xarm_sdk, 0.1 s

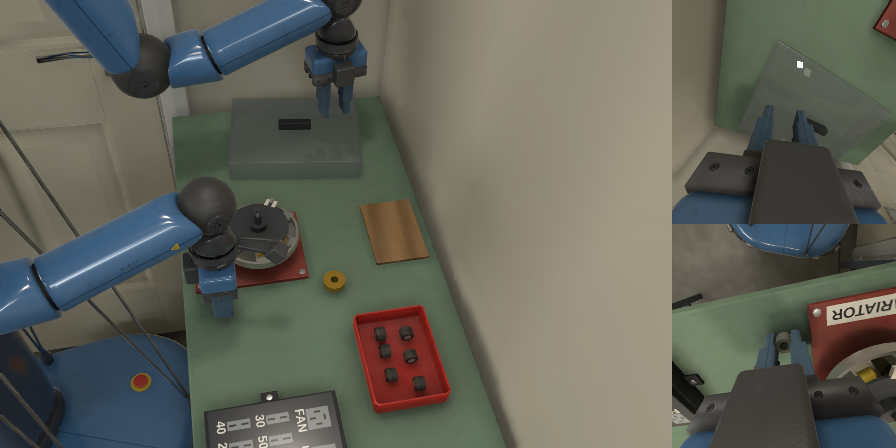R 370 20 18, 0 0 -100, -33 94 0, 19. L 479 399 110, 0 0 -100, -86 -50 0, 28. Base. Camera 603 -538 908, -7 64 -76, 99 16 3
right.set_servo_cartesian([370.3, 20.1, 18.3, -179.9, 0.0, -160.7])
right.set_gripper_position(175)
left.set_servo_cartesian([478.8, 398.9, 110.2, 180.0, 0.0, -59.9])
left.set_gripper_position(254)
base.move(0.0, 0.0, 0.0)

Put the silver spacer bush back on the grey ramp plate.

right.set_servo_cartesian([371.4, 24.6, 47.3, -179.9, 0.0, -161.7])
right.set_gripper_position(0)
left.set_servo_cartesian([478.8, 398.8, 110.2, 180.0, 0.0, -59.9])
base.move(0.0, -0.1, 0.0)
